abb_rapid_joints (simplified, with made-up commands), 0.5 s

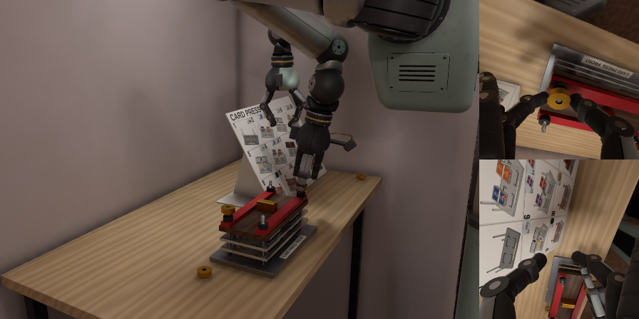R joints 116 32 -112 127 -71 13 -12, 412 -132 1040, 0 0 -100, -97 -25 1, 31, tips 0 -25 145, 23 96 135, 0 23 147, -23 102 129. L joints 104 -6 -118 136 -70 -16 152, 291 29 927, 20 5 -98, -25 97 0, 23, tips 0 22 145, 23 -84 143, 0 -20 147, -23 -79 145. Torso joints 794. Base. Camera -41 919 1250, 47 -84 -27, -87 -48 -2
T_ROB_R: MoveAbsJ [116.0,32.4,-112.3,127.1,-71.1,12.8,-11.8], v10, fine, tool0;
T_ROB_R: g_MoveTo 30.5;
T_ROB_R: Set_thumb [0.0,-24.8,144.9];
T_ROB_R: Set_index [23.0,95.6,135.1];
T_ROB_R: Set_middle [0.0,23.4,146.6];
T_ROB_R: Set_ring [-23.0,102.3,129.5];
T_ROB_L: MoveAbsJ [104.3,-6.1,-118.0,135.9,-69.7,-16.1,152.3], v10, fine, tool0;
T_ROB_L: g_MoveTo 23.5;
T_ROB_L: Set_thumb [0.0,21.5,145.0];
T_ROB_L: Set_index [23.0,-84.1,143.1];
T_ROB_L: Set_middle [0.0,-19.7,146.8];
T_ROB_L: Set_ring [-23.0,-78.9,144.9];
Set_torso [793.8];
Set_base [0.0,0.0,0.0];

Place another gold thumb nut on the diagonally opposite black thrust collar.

T_ROB_R: MoveAbsJ [116.1,32.4,-112.2,127.0,-71.1,13.0,-11.9], v10, fine, tool0;
T_ROB_R: g_MoveTo 42.1;
T_ROB_R: Set_thumb [0.0,-31.1,145.0];
T_ROB_R: Set_index [23.0,99.6,131.5];
T_ROB_R: Set_middle [0.0,28.4,146.6];
T_ROB_R: Set_ring [-23.0,101.6,129.9];
T_ROB_L: MoveAbsJ [104.3,-6.1,-118.0,135.7,-69.7,-15.9,152.1], v10, fine, tool0;
T_ROB_L: g_MoveTo 26.3;
T_ROB_L: Set_thumb [0.0,22.5,145.0];
T_ROB_L: Set_index [23.0,-81.5,144.6];
T_ROB_L: Set_middle [0.0,-20.8,146.8];
T_ROB_L: Set_ring [-23.0,-79.5,145.1];
Set_base [0.0,-0.1,0.0];
